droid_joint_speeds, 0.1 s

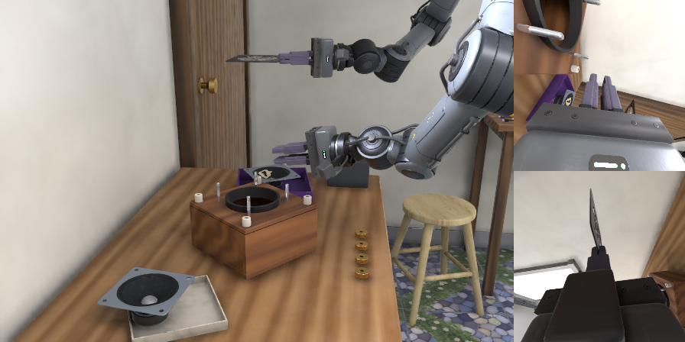R joints 20 43 -76 116 51 -18 117, 505 -100 345, 95 32 0, 0 0 -100, 1. L joints 13 46 -84 100 59 -13 -51, 448 191 182, 96 -20 -19, 18 -5 98, 12. Torso joints 608. Base. Camera 219 1211 508, 25 -91 -33, -97 -26 -2

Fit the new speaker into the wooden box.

[0.00, 0.00, 0.00, 0.00, 0.00, 0.00, 0.00, 1.00, -0.10, 0.19, 0.14, -0.12, 0.29, -0.12, 0.33, 0.87, 0.001, 0.000, 0.000, 0.00]
